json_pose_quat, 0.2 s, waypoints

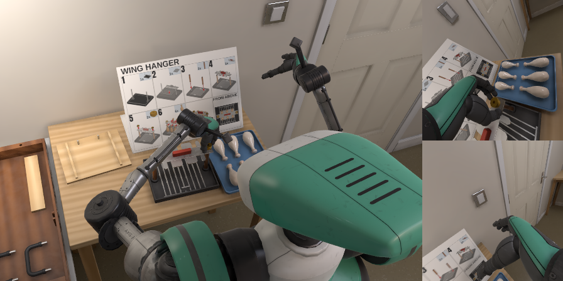R 595 -272 340, 66 40 -64, 51 -86 0, 96, tips 15 -12 123, 21 106 124, 4 106 125, -13 107 122, -28 104 102. L 523 -36 132, 0 1 -100, -69 73 0, 28, tips 15 -25 125, 24 -68 126, 7 -67 125, -10 -40 61, -22 -41 55. Base. Camera -262 342 1166, 59 -29 -76, -36 -93 8
{"right": {"position": [0.595, -0.272, 0.340], "rotation": [0.115, -0.873, -0.241, -0.408], "gripper": 0.096, "thumb": [0.015, -0.012, 0.123], "index": [0.021, 0.106, 0.124], "middle": [0.004, 0.106, 0.125], "ring": [-0.013, 0.107, 0.122], "little": [-0.028, 0.104, 0.102]}, "left": {"position": [0.523, -0.036, 0.132], "rotation": [0.001, -0.371, 0.929, 0.003], "gripper": 0.028, "thumb": [0.015, -0.025, 0.125], "index": [0.024, -0.068, 0.126], "middle": [0.007, -0.067, 0.125], "ring": [-0.010, -0.040, 0.061], "little": [-0.022, -0.041, 0.055]}, "base": [0.000, 0.000, 0.000]}

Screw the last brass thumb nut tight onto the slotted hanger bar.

{"left": {"position": [0.522, -0.036, 0.132], "rotation": [0.001, -0.591, 0.806, 0.003], "index": [0.024, -0.069, 0.125], "middle": [0.007, -0.068, 0.125], "ring": [-0.010, -0.040, 0.065], "little": [-0.021, -0.041, 0.056]}}
